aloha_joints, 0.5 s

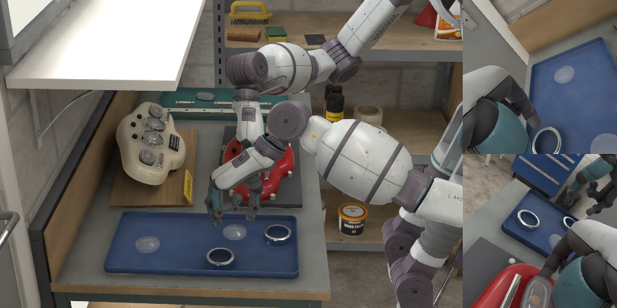R joints 40 21 -50 108 55 -76 -32, 494 102 73, 0 0 -100, 2 100 0, 39, tips 22 17 153, 21 98 154, 9 55 82. L joints 6 36 -2 126 13 -83 40, 527 365 103, -1 1 -100, -94 -34 1, 33, tips 21 -21 153, 22 -94 155, 8 -54 93. Torso joints 538. Base. Camera 451 1592 925, 6 -88 -48, -100 -6 -1
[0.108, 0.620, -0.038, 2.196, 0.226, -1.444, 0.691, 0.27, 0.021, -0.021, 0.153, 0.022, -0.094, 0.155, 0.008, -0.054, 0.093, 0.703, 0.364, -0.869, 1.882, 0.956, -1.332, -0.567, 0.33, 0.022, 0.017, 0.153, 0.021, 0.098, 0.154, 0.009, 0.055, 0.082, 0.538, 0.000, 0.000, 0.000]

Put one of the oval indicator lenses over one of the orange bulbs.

[0.108, 0.620, -0.038, 2.196, 0.226, -1.444, 0.691, 0.27, 0.021, -0.021, 0.153, 0.022, -0.094, 0.154, 0.008, -0.055, 0.093, 0.698, 0.365, -0.871, 1.875, 0.953, -1.323, -0.574, 0.34, 0.022, 0.016, 0.153, 0.021, 0.099, 0.154, 0.009, 0.055, 0.081, 0.538, 0.000, 0.000, 0.000]
